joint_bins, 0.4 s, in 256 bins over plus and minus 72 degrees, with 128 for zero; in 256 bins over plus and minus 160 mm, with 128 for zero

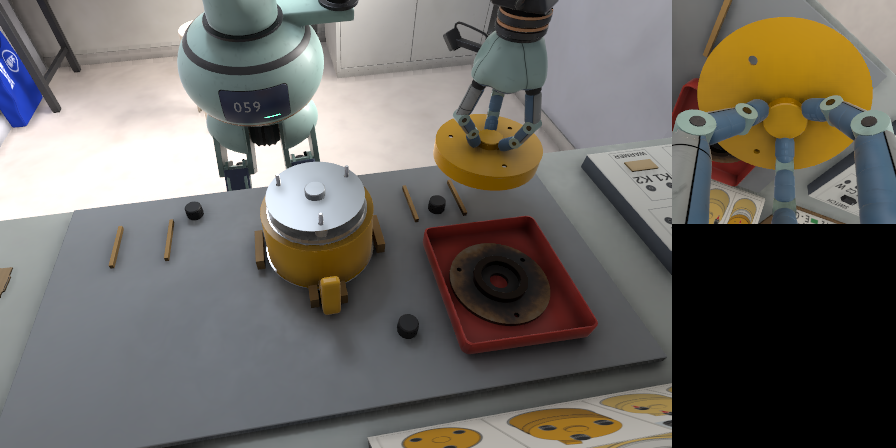R joints -39 33 90 -7 50 -51, 412 349 139, 1 1 -100, -8 100 1, 32, tips 0 -23 146, 22 13 146, -20 12 146. Torso joints 273. Base. Camera 881 52 518, -66 9 -74, 16 99 -2

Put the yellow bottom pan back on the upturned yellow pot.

139 112 134 130 136 115 31 128 128 128 128 128 128 128 128 128 128 128 128 128
